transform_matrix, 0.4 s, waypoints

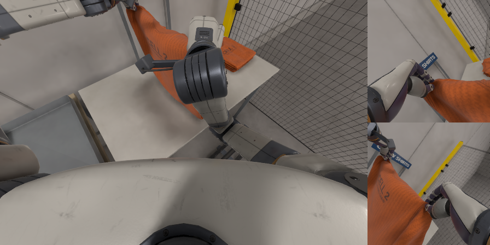R 465 -37 1293, 64 -8 -76, 76 -9 65, 0, tips 14 45 121, 18 59 126, 3 58 126, -12 51 122, -28 53 109. L 754 198 1292, 63 -14 -77, -75 16 -64, 0, tips 15 -36 124, 22 -51 126, 2 -50 126, -12 -48 122, -28 -49 109. Base. Head 0 63. Camera 112 2 1513, 45 0 -89, 0 -100 0
right matrix: 0.125 0.758 0.640 0.465 0.992 -0.094 -0.081 -0.037 -0.001 0.646 -0.764 1.293; gripper: 0.000; thumb: 0.014 0.045 0.121; index: 0.018 0.059 0.126; middle: 0.003 0.058 0.126; ring: -0.012 0.051 0.122; little: -0.028 0.053 0.109
left matrix: -0.213 -0.748 0.629 0.754 -0.977 0.162 -0.138 0.198 0.001 -0.644 -0.765 1.292; gripper: 0.000; thumb: 0.015 -0.036 0.124; index: 0.022 -0.051 0.126; middle: 0.002 -0.050 0.126; ring: -0.012 -0.048 0.122; little: -0.028 -0.049 0.109
base: 0.000 0.000 0.000
head: 0.002 1.101

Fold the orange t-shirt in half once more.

right matrix: 0.125 0.756 0.643 0.466 0.992 -0.098 -0.077 -0.038 0.005 0.647 -0.762 1.293; thumb: 0.019 0.070 0.108; index: 0.020 0.039 0.117; middle: 0.004 0.047 0.121; ring: -0.012 0.052 0.122; little: -0.028 0.054 0.109
left matrix: -0.213 -0.748 0.628 0.755 -0.977 0.163 -0.137 0.196 0.000 -0.643 -0.766 1.291; thumb: 0.019 -0.072 0.106; index: 0.019 -0.029 0.116; middle: 0.005 -0.039 0.119; ring: -0.012 -0.047 0.121
base: 0.001 0.000 0.000
head: 0.000 1.098
